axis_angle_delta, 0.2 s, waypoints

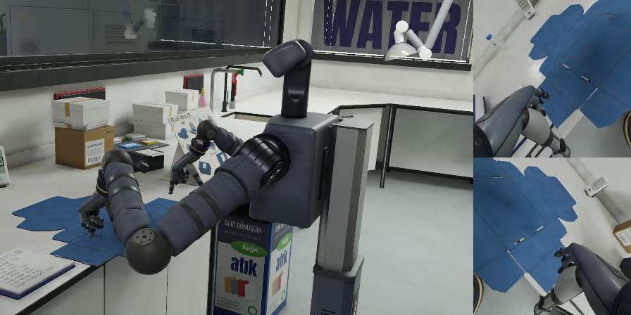R 473 -205 73, -20 -6 -98, 94 28 -21, 72, tips 15 -12 123, 15 105 124, 6 44 75, -10 40 66, -21 39 60. L 458 279 72, -21 5 -98, -95 23 21, 72, tips 15 12 123, 15 -106 123, 6 -44 75, -10 -40 66, -22 -39 60. Base. Camera -349 1374 622, 37 -90 -23, -92 -39 6

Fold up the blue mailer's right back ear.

right position: 1.3 0.3 -0.1; rotation: 0.41 -0.56 0.72 4.2; gripper: 5.9; thumb: 0.0 1.3 0.1; index: 0.0 -0.9 0.1; middle: 0.0 0.0 0.0; ring: 0.1 0.0 0.0; little: 0.0 0.0 0.0
left position: 0.7 -2.4 -0.2; rotation: -0.22 -0.55 -0.80 1.9; gripper: 7.3; thumb: 0.0 0.0 0.0; index: 0.0 -0.1 0.0; middle: 0.0 0.0 0.0; ring: 0.0 0.0 0.1; little: 0.0 0.0 0.0
base: 0.0 0.0 0.0
